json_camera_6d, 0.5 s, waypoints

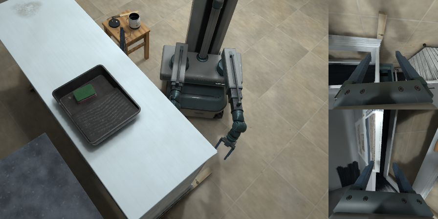R -101 148 1655, -68 71 19, 37 10 92, 56. L 360 289 1686, -39 78 49, 80 55 -24, 74. Camera 1921, 6 -47 -88
{"right": {"position": [-0.101, 0.148, 1.655], "rotation": [-0.638, -0.695, 0.331, 0.366, 0.105, 0.925], "gripper": 0.056}, "left": {"position": [0.360, 0.289, 1.686], "rotation": [0.455, -0.303, 0.837, 0.800, 0.552, -0.236], "gripper": 0.074}}

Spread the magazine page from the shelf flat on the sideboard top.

{"right": {"position": [-0.138, 0.140, 1.657], "rotation": [-0.637, -0.696, 0.331, 0.362, 0.109, 0.926], "gripper": 0.056}, "left": {"position": [0.360, 0.289, 1.686], "rotation": [0.457, -0.305, 0.835, 0.800, 0.551, -0.236], "gripper": 0.074}}
